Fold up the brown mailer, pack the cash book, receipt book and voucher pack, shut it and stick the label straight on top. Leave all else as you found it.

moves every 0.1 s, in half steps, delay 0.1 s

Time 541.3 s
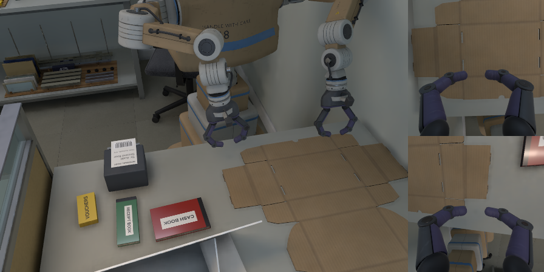C543 R516685435519597486403516480030t500476630i500523630e453607464 L599690449508591459402499479030t500524630i500477631e611605525

hold
hold
hold
hold
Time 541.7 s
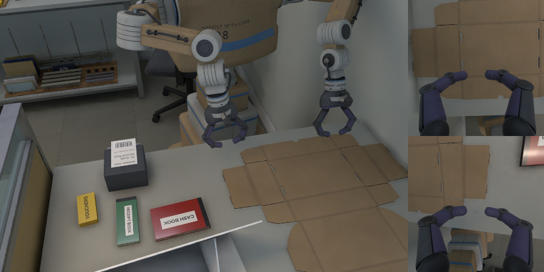C543 R515685434519597487403516480030t500476630i500523630e453607465 L598690449509591459402500479030t500524630i500477631e612605525

hold
R517510515 L497514499
R535524527 L497532497502500499500
R549536536 L498544501
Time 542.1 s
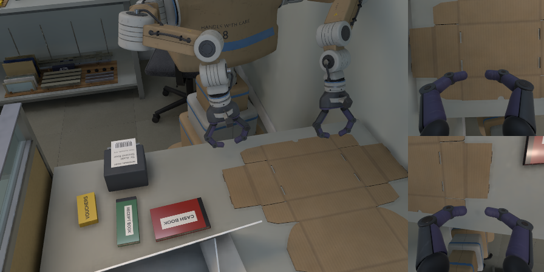C543 R519688437519597487403516480030t500476630i500523630e456609464 L597694448509591459402500479030t500524630i500477631e611607524

R557540539 L500540504498500501500
R555538538498500501500 L499524507
R541528533
R524516521
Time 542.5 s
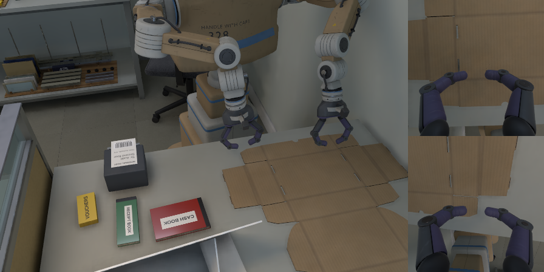C543 R529695443519597486403516480030t500476630i500523630e464613464 L597700449509591459402500479030t500524630i500477631e611611523

hold
hold
hold
R499514503
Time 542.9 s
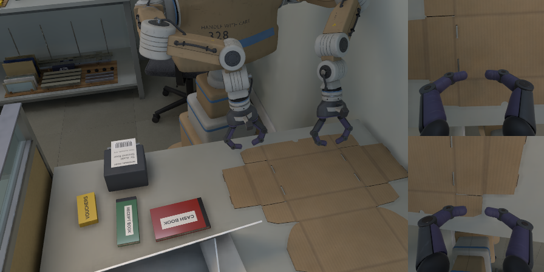C543 R531697445519597486403516480030t500476630i500523630e467614464 L597700449509591459402500479030t500524630i500477631e611611523

R501530502
R503540501
R503536501
R501522502
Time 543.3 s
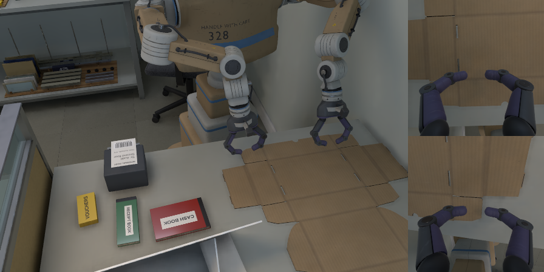C543 R531703444519597486403516480030t500476630i500523630e468618464 L597700449509591459402500479030t500524630i500477631e611611523

hold
hold
hold
R499514503 L501520502
R499530503 L503542501
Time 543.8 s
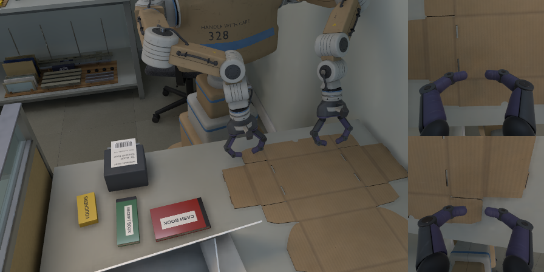C543 R531706444519597486403516480030t500476630i500523630e468620464 L597699449509591459402500479030t500524630i500477631e611611523

R499530503 L502554499
R498518501 L501550502499500498500e498552490
R499510503 L500538504
R499506503 L502524504
